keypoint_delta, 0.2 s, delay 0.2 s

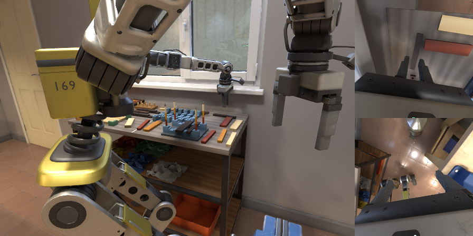R 235 171 389, 0 100 0, 21 0 -98, 110. L 260 322 1140, 6 99 14, -57 15 -81, 25. Base. Camera 402, -1 33 94, 100 4 0

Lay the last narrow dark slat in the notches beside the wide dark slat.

R500500500 L500523501504501499502500501 B500500500
